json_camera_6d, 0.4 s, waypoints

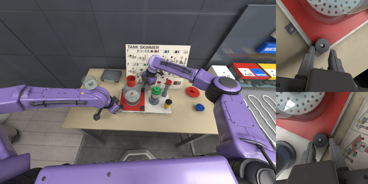R 47 -24 714, -25 70 67, -54 -67 50, 30. L -122 103 619, 23 38 89, 67 60 -43, 30. Base. Head -3 54. Camera 1386, 0 -59 -81
{"right": {"position": [0.047, -0.024, 0.714], "rotation": [-0.800, 0.235, -0.553, -0.544, -0.673, 0.501], "gripper": 0.030}, "left": {"position": [-0.122, 0.103, 0.619], "rotation": [0.703, -0.702, 0.117, 0.673, 0.601, -0.431], "gripper": 0.030}, "base": [0.000, 0.000, 0.000], "head": [-0.051, 0.943]}

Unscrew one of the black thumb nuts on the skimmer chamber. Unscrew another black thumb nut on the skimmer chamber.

{"right": {"position": [0.036, -0.015, 0.708], "rotation": [-0.893, 0.087, -0.442, -0.347, -0.760, 0.550], "gripper": 0.030}, "left": {"position": [-0.111, 0.092, 0.627], "rotation": [0.820, -0.572, 0.024, 0.503, 0.700, -0.507], "gripper": 0.030}, "base": [0.000, 0.000, 0.001], "head": [-0.050, 0.943]}
